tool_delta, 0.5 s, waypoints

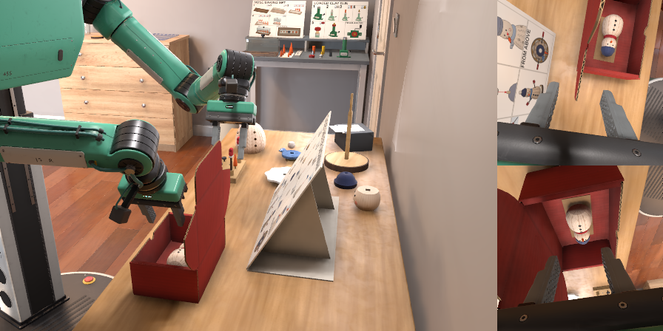R -162 443 811, 10 87 47, -98 0 21, 50. L -48 389 1025, -8 91 -41, -98 0 20, 50. Base. Camera 615, 0 38 93, 100 0 0

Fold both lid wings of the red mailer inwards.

R545455409500510500500 L500500500 B500500500
